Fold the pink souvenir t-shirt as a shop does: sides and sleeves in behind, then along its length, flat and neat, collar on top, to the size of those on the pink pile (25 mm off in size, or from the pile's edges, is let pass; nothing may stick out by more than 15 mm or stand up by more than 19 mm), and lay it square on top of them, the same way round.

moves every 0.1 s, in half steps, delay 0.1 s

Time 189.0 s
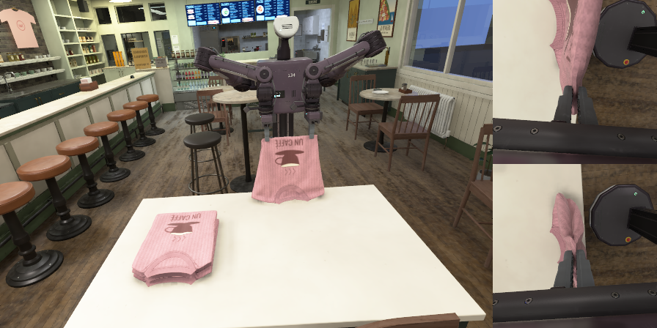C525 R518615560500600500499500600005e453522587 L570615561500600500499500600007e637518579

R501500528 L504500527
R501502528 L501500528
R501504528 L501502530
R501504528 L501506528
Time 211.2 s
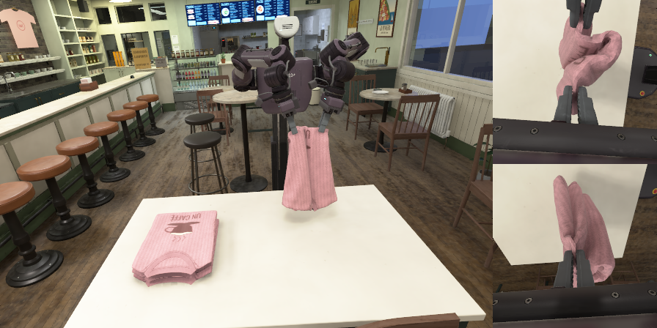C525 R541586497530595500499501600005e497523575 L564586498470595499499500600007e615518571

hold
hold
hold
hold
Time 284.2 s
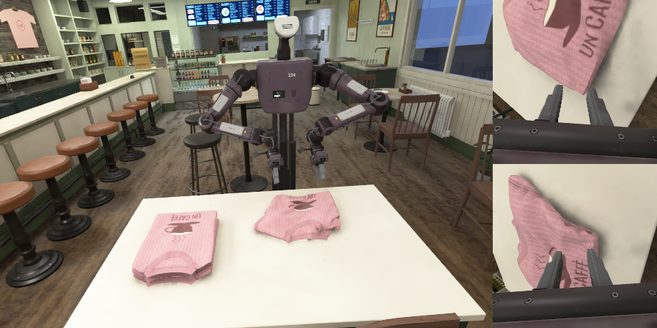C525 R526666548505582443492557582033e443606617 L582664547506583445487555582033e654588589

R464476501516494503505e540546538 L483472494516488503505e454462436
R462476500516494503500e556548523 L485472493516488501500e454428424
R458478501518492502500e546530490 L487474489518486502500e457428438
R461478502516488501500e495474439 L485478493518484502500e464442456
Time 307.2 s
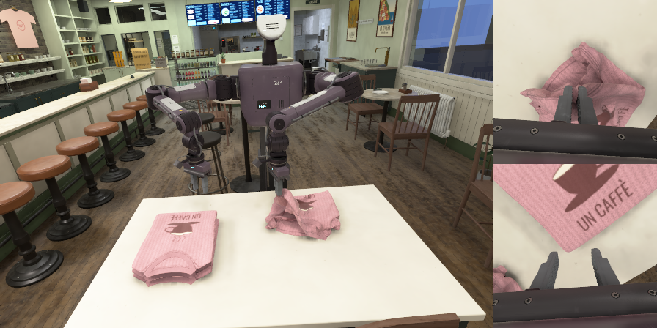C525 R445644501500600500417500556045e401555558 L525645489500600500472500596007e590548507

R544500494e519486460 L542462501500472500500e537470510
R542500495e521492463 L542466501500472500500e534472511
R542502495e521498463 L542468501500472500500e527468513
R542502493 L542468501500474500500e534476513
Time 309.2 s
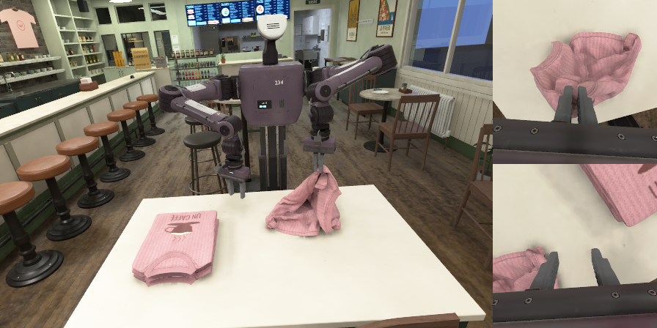C525 R482648494500600500417500555045e423552529 L562622488500600500409499541007e623529523

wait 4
R499500502
R497500503 L499498504
hold
hold
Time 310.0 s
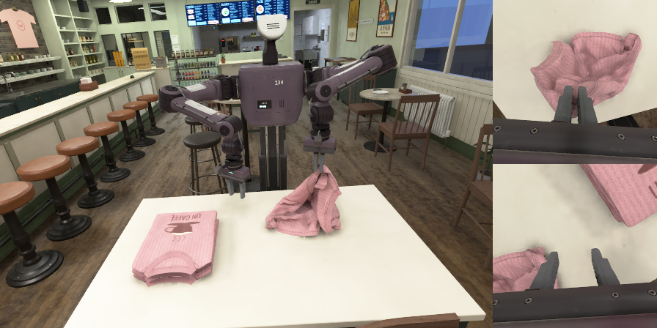C525 R482648494500600500417500555045e423553529 L562622488500600501409499541007e623529523

hold
R504500499 L499500502
R511500499
R517502499
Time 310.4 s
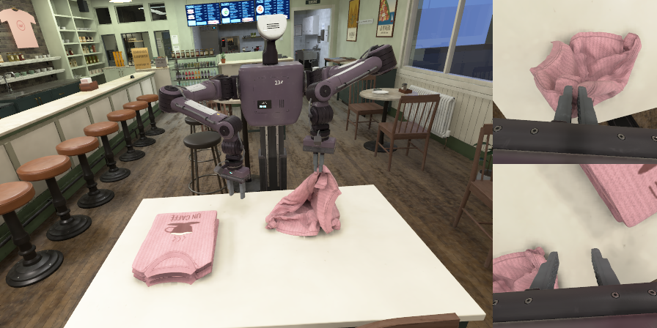C525 R482649493500600500417500555045e423553529 L562622488500600501409500541007e623529523

R522504497500498500500
R529508495
R536510493500498500500
R539512492e538502475
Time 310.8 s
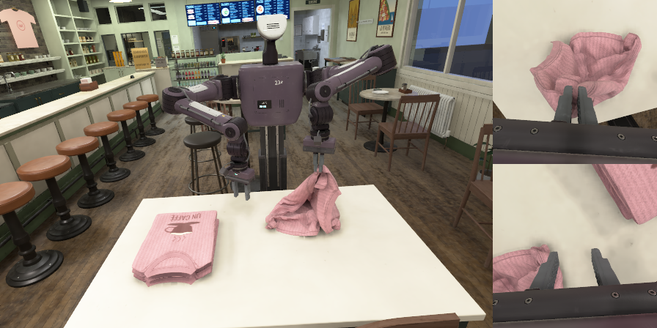C525 R488650492500600500416500555045e427554526 L562622488500600501409500541007e623529523

R539514492500498500500
R538516494500496500500
R535518495
R534520494498498499500
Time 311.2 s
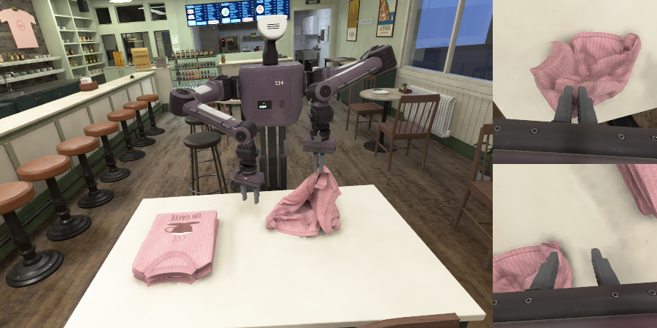C525 R497654490500600501415500553045e435555521 L562622488500600501409499541007e623529523

R534520494498498499503
R532522494500496500500
R532524494
R531524495500498500500
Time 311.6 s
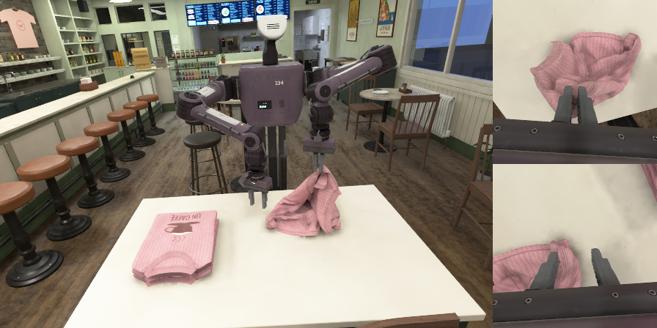C525 R504659488500600500414500551045e442558517 L562622488500600501409500541007e623529523

R528526497498498499504
R527528496498498499500
R523528495500498500500
R518524496500498500500
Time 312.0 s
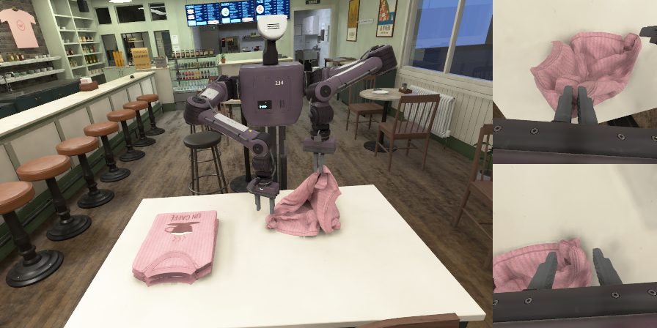C525 R510665487500600500413500550049e450562515 L562622488500600501409499541007e623529523

R515520499
R510514501
R504508501
hold
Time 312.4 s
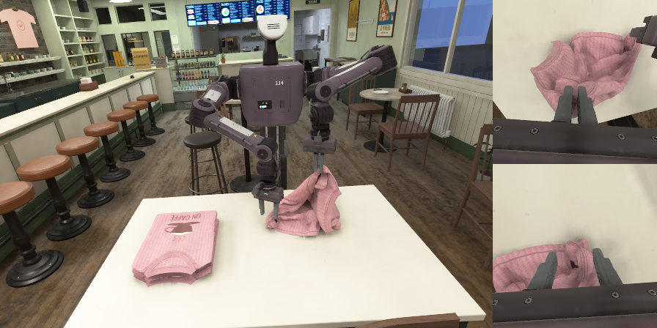C525 R514669486500600500413500549049e454566514 L562622488500600501409499541007e623529523

R499500502500498500500
hold
hold
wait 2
R497498503
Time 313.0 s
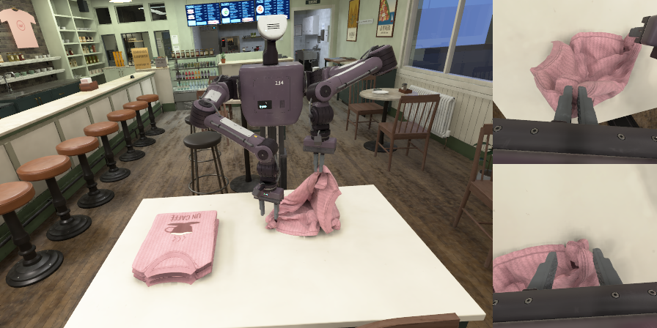C525 R514670486500600500412500548049e455566514 L562622488500600501409499541007e623529523

hold
hold
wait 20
R499502504498500499503
R497506503498500499508
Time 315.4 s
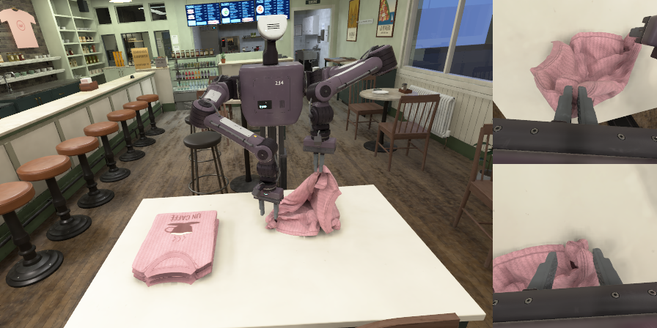C525 R514670486500600500412500548049e455566514 L562622488500600501409499541007e623529523

R497512503
R497518503500500500512
R499522504
R499522504
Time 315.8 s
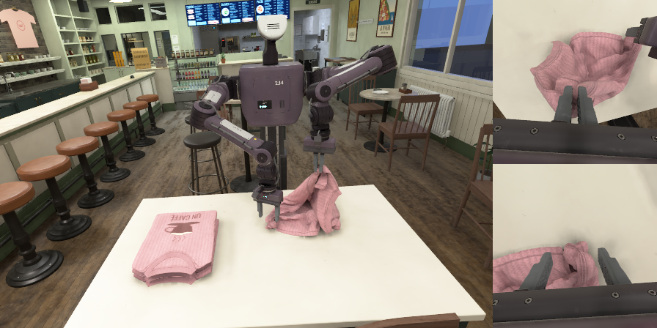C525 R513673486500600500412500548063e455567515 L562622488500600501409499541007e623529523

R497524503
R497524503
R497524503
R497524503
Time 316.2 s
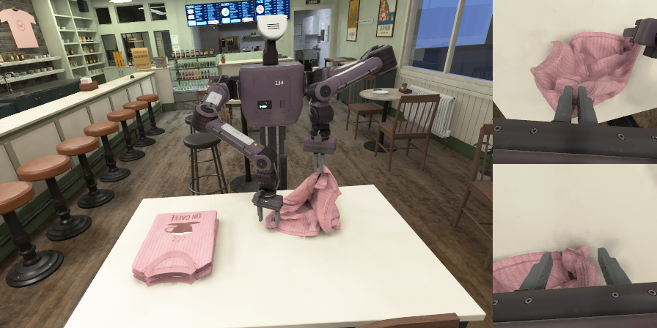C525 R513679486500600500412500548063e456571515 L562622488500600501409499541007e623529523

R499522504
R499518502
R499514502
R499510504
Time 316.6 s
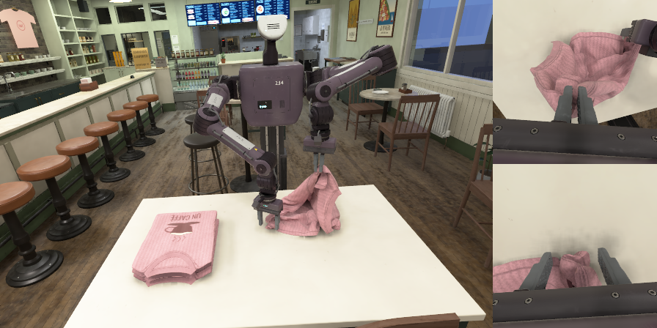C525 R513684486500600500412500548063e457573515 L562622488500600501409499541007e623529523

hold
hold
R497498501500500500490
hold
R499498502
